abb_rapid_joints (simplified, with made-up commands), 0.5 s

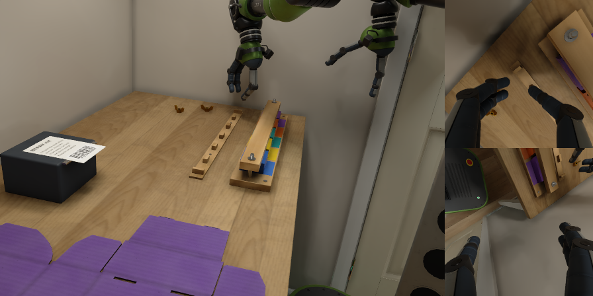R joints 2 -42 136 -1 -110 -2, 231 -226 161, 41 0 -91, 91 0 41, 126, tips 0 -75 146, 12 74 147, -12 74 147. L joints -35 26 58 6 -110 15, 497 -75 79, 20 -6 -98, -91 36 -21, 31, tips 0 24 145, 12 -23 146, -12 -24 146. Torso joints 770. Base. Camera -105 880 373, 52 -76 -39, -80 -59 9
T_ROB_R: MoveAbsJ [2.2,-41.7,135.8,-0.7,-109.9,-2.4], v10, fine, tool0;
T_ROB_R: g_MoveTo 126.1;
T_ROB_R: Set_thumb [0.0,-74.9,145.6];
T_ROB_R: Set_index [11.5,73.7,146.7];
T_ROB_R: Set_middle [-11.5,73.7,146.7];
T_ROB_L: MoveAbsJ [-35.2,25.7,57.6,5.9,-110.5,14.7], v10, fine, tool0;
T_ROB_L: g_MoveTo 30.8;
T_ROB_L: Set_thumb [0.0,24.2,144.9];
T_ROB_L: Set_index [11.5,-23.0,145.9];
T_ROB_L: Set_middle [-11.5,-24.3,146.1];
Set_torso [770.2];
Set_base [0.0,0.0,0.0];

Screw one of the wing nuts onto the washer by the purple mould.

T_ROB_R: Set_index [11.5,73.6,146.8];
T_ROB_R: Set_middle [-11.5,73.6,146.8];
T_ROB_L: MoveAbsJ [-29.0,26.6,55.9,24.2,-100.8,53.1], v150, fine, tool0;
T_ROB_L: g_MoveTo 22.7;
T_ROB_L: Set_thumb [0.0,20.2,145.1];
T_ROB_L: Set_index [11.5,-18.8,146.1];
T_ROB_L: Set_middle [-11.5,-19.6,146.2];
